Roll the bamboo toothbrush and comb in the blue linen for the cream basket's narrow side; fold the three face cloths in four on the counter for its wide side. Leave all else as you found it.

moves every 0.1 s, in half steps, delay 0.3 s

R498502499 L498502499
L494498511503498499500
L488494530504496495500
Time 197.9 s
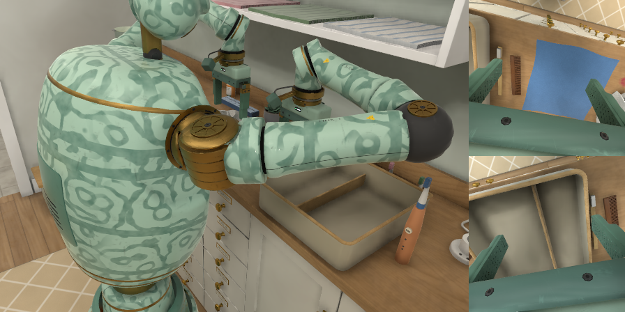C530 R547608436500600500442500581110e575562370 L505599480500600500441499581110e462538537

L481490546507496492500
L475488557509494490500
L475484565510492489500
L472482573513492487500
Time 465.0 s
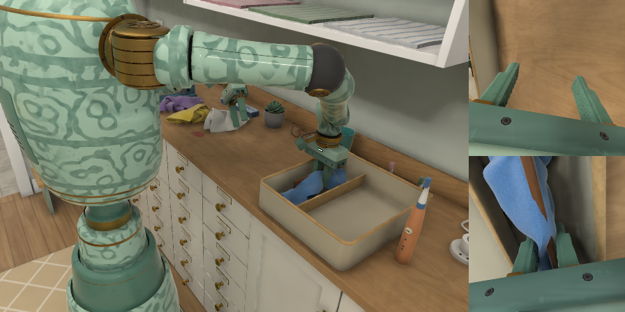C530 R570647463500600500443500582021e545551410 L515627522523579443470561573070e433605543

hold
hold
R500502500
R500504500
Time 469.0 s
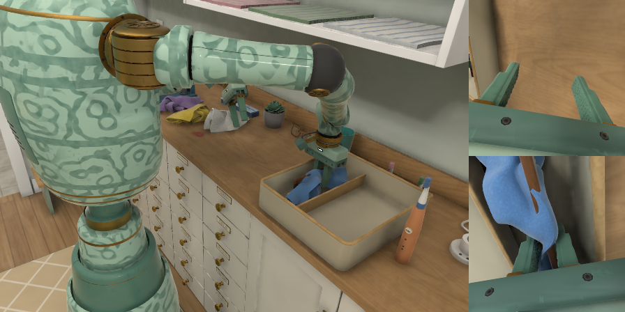C530 R571647463500600500443500582020e545551410 L515627522523579443470561573070e433605543

hold
hold
hold
hold
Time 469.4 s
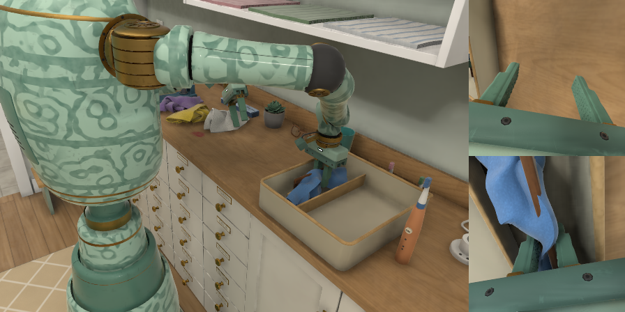C530 R571647463500600500443500582020e545551410 L515627522523579443470561573070e433605543

hold
hold
hold
hold
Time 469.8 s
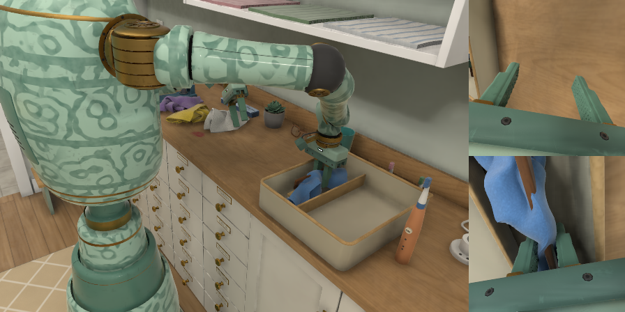C530 R571647463500600500443500582021e545551410 L515627522523579443470561573070e433605543

hold
hold
hold
hold
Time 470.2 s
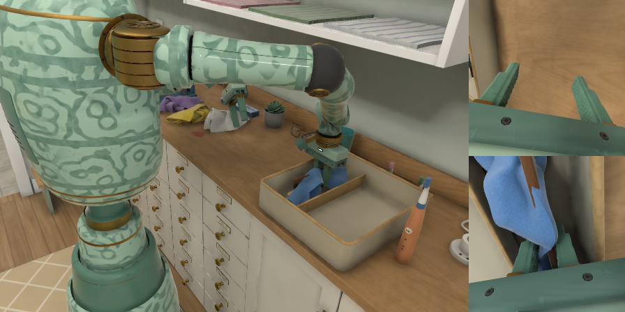C530 R571647463500600500443500582020e545551410 L515627522523579443470561573070e433605543

hold
hold
hold
hold
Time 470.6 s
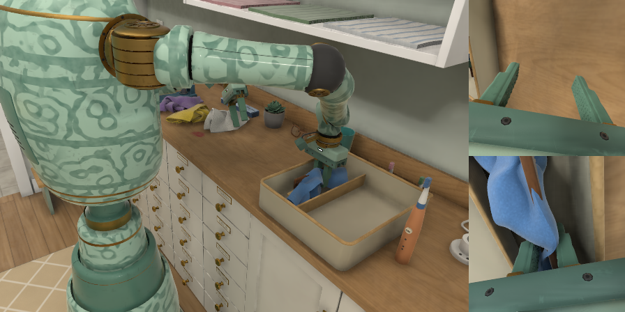C530 R571647463500600500443500582020e545551410 L515627522523579443470561573070e433605543

hold
hold
hold
hold
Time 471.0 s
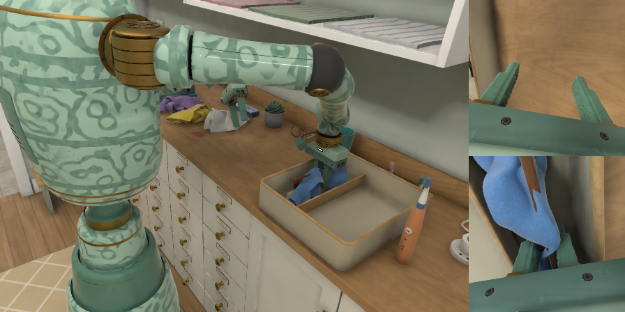C530 R571647463500600500443500582020e545551410 L515627522523579443470561573070e433605543

hold
hold
hold
hold
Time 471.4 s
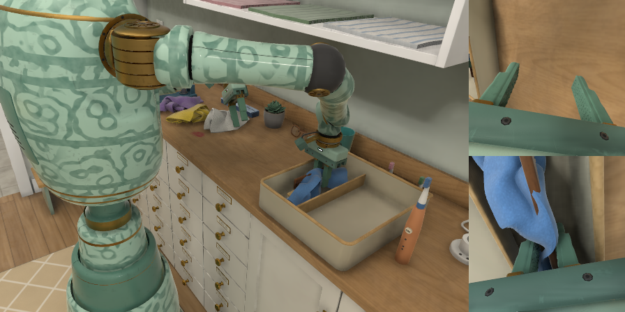C530 R571647463500600500443500582020e545551410 L515627522523579443470561573070e433605543

hold
hold
hold
hold
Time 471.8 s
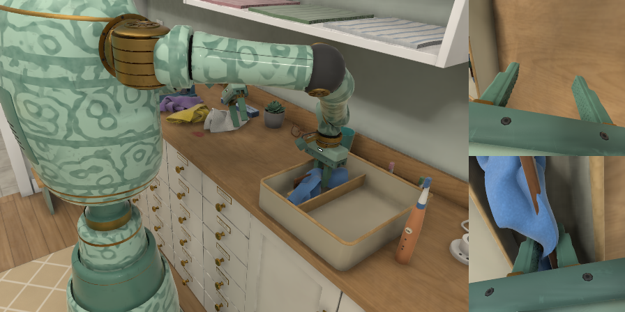C530 R571647463500600500443500582020e545551410 L515627522523579443470561573070e433605543

hold
hold
hold
hold
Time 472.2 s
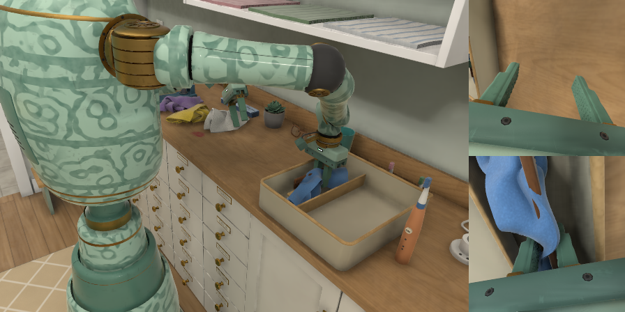C530 R571647463500600500443500582021e545551410 L515627522523579443470561573070e433605543

hold
hold
hold
hold
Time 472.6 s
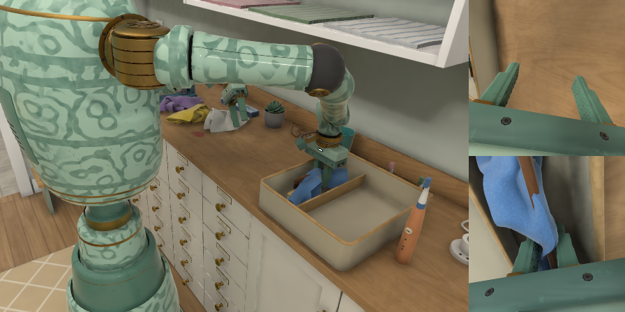C530 R571647463500600500443500582020e545551410 L515627522523579443470561573070e433605543

hold
hold
hold
hold
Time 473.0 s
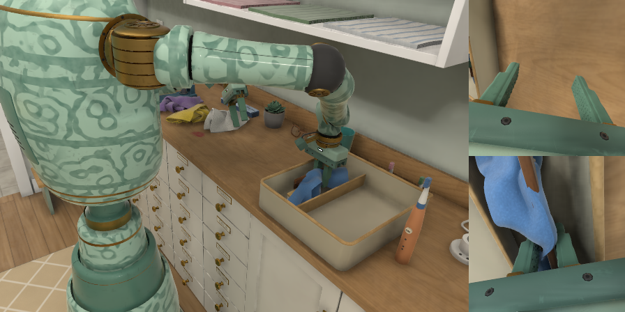C530 R571647463500600500443500582020e545551410 L515627522523579443470561573070e433605543

hold
hold
hold
hold
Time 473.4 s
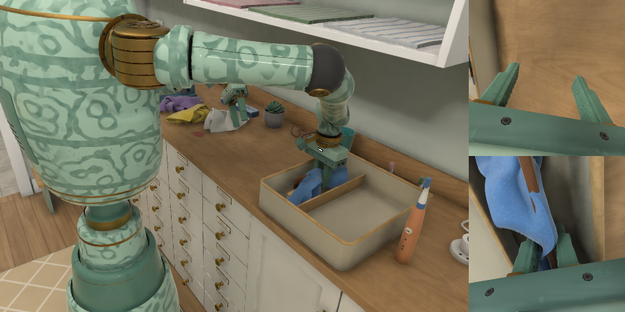C530 R571647463500600500443500582020e545551410 L515627522523579443470561573070e433605543

hold
hold
hold
hold
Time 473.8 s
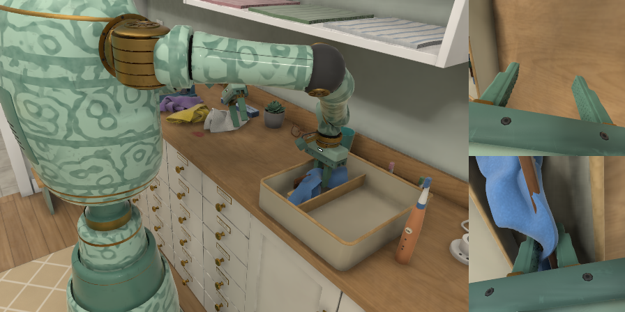C530 R571647463500600500443500582020e545551410 L515627522523579443470561573070e433605543

hold
hold
hold
hold
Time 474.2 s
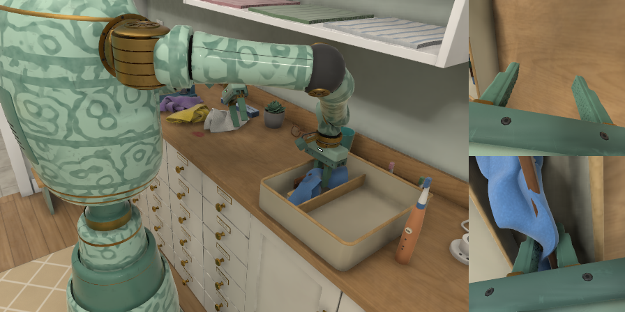C530 R571647463500600500443500582020e545551410 L515627522523579443470561573070e433605543

hold
hold
hold
hold
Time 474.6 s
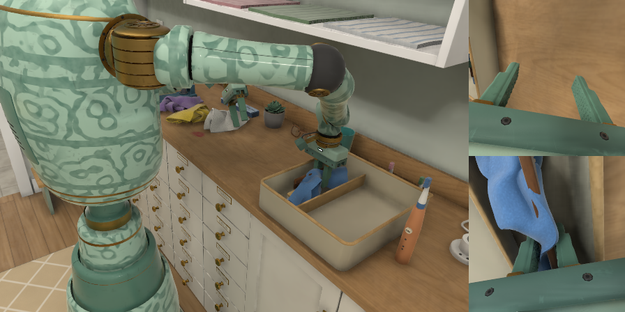C530 R571647463500600500443500582020e545551410 L515627522523579443470561573070e433605543

hold
hold
hold
hold
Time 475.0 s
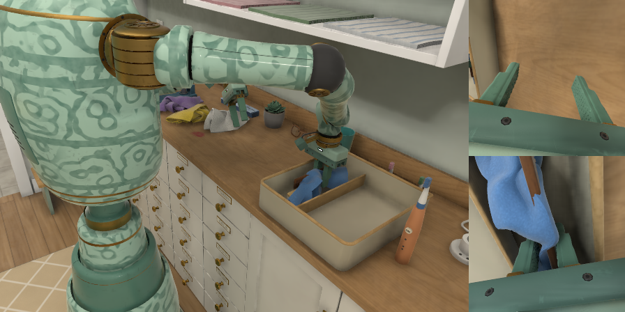C530 R571647463500600500443500582020e545551410 L515627522523579443470561573070e433605543

hold
hold
hold
R500486500
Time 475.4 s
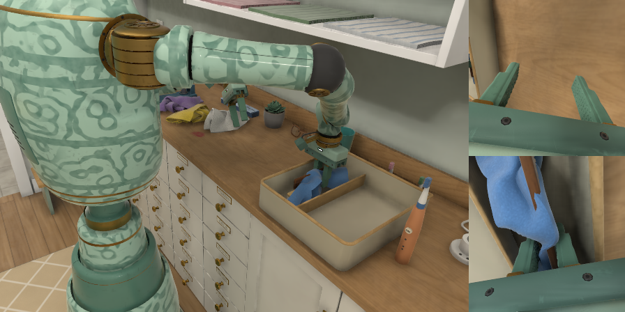C530 R571647463500600500443500582020e545551410 L515627522523579443470561573070e433605543

R500472500
R498464499
R498464499
R500462500
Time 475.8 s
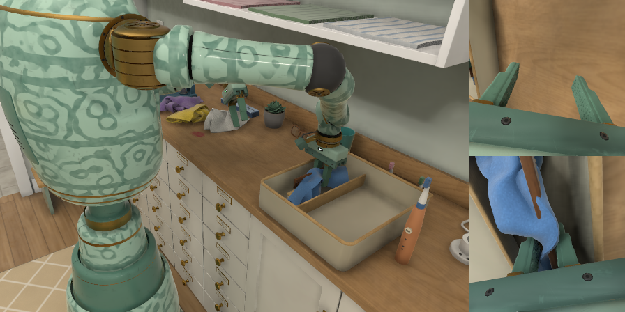C530 R571645463500600500443500582020e545549409 L515628522523579443470561573070e433605543

R499458502
R497450503
R494446506
R489446515
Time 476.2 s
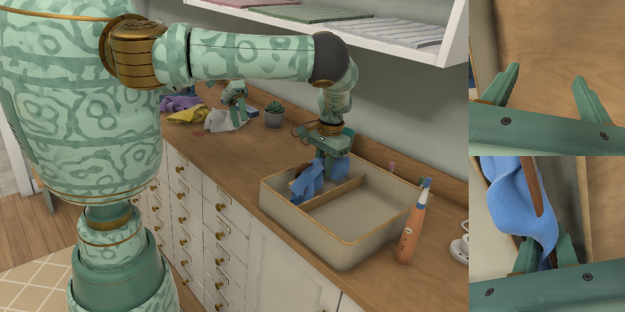C530 R571637463500600500443500582020e545543407 L515628522523579443470561573070e433605543

R484452524
R476472534
R469492543
R461502557
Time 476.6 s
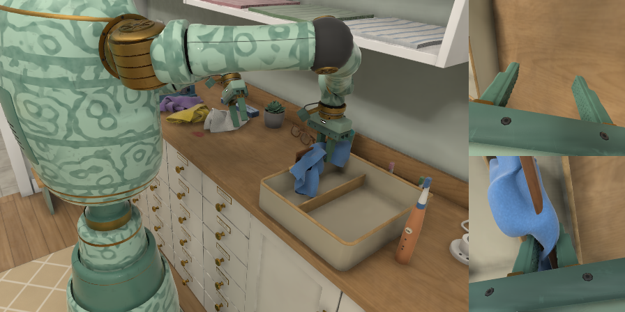C530 R569625466500600500443500582020e545536407 L515627522523579443470561573070e433605543

R456504566
R453502569
R453502567
R457512562
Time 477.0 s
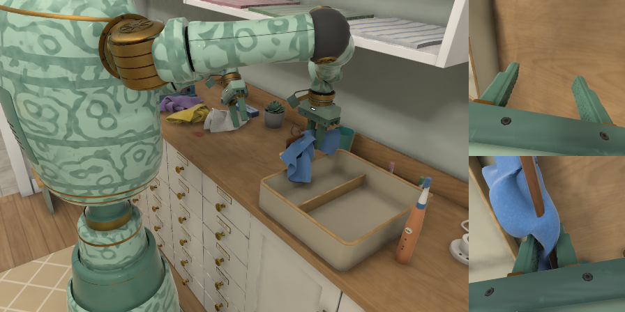C530 R562623476500600500443500582020e544536416 L515628522523579443470561573070e433605543

R457522562
R460532559
R462540553
R466544546
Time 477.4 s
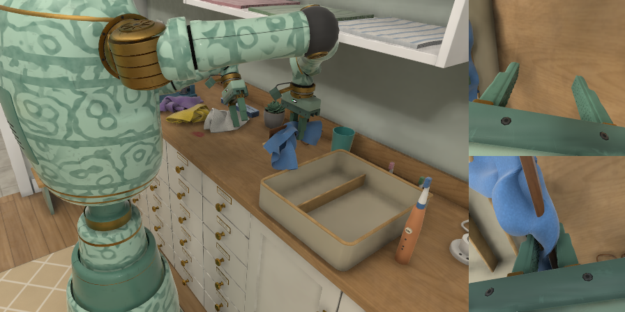C530 R552624491500600500443500582020e542538428 L515627522523579443470561573070e433605543

R472544541
R478542535
R480542529
R484540524
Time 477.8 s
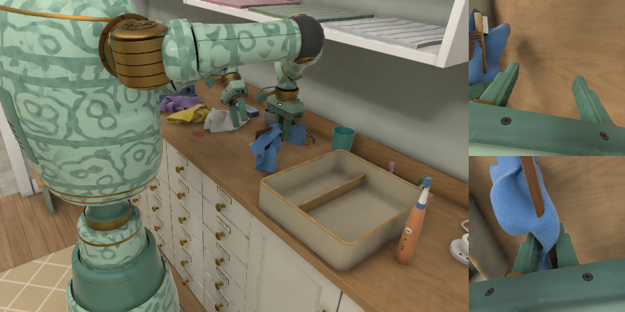C530 R545631501499600500443500582020e540543437 L515627522523579443470561573070e433605543

R486540518
R489540513
R494538506
R500536500
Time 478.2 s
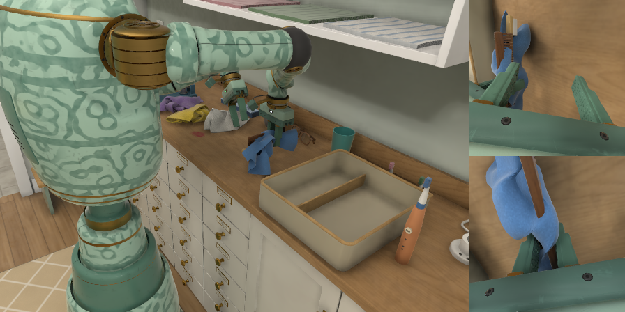C530 R540641508500600500443500582020e535552446 L515627522523579443470561573070e433605543

R504532495
R502520494
hold
R501502498
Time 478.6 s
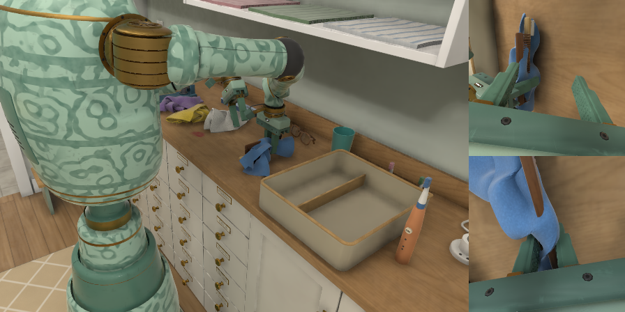C530 R539648509500600500443500582020e534557448 L515627522523579443470561573070e433605543

hold
hold
hold
hold
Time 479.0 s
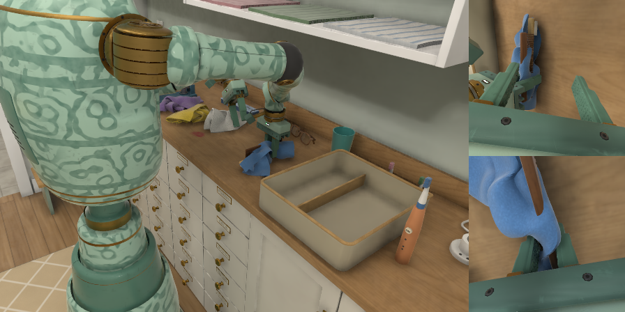C530 R540651509500600500443500582020e533558448 L515627522523579443470561573070e433605543

hold
R500502500500502500516
hold
hold
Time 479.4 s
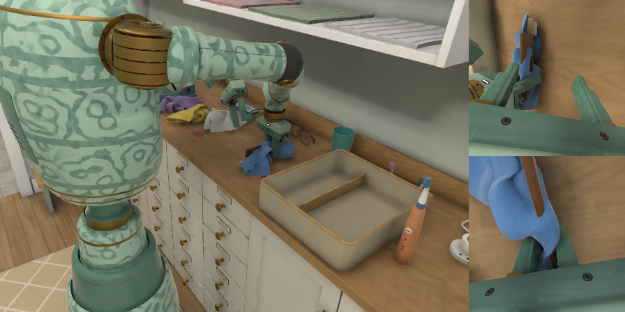C530 R540651509500600500443500582020e533558448 L515627522523579443470561573070e433605543

hold
hold
hold
hold
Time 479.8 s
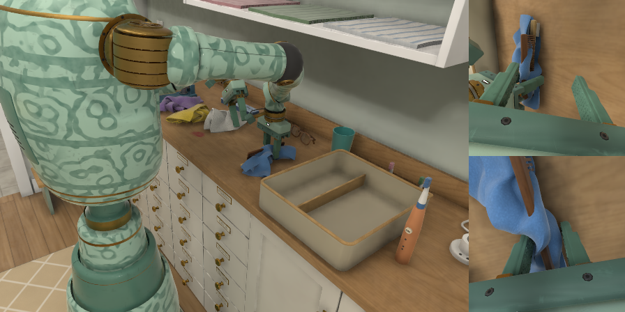C530 R540651509500600500443500582036e533558448 L515627522523579443470561573070e433605543

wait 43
R498502499500500500514
hold
hold
hold
R500500500500500500505
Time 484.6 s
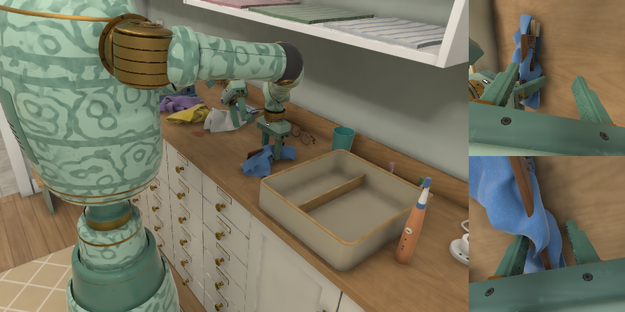C530 R540651509500600500443500582050e533558448 L515627522523579443470561573070e433605543

R500492500
R500480500500500500505
R501468498
R502460494
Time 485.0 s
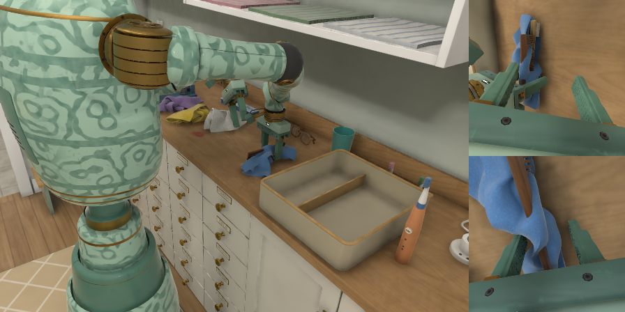C530 R540650509500600500443500582055e534558447 L515628522523579443470561573070e433605543

R501452492
R499448491
R497450489
R493458489
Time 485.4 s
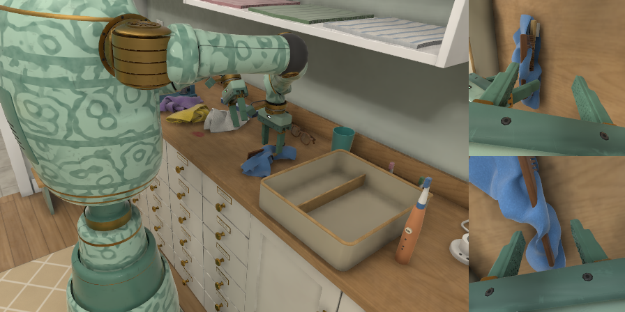C530 R540643508500600500443500582060e535553446 L515627522523579443470561573070e433605543

R496476494
hold
hold
hold
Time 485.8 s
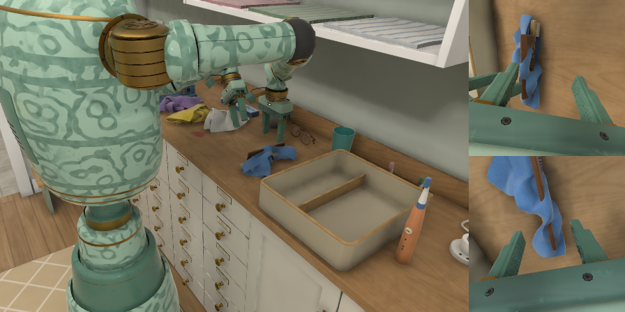C530 R539632506500600500443500582060e538544442 L515627522523579443470561573070e433605543

R504504501501498498503 L498502493504498499497
R511504506501498498504 L495504488509494499500
R515504507 L494506486513492498495
R516504509501500498503 L497504484513492498500
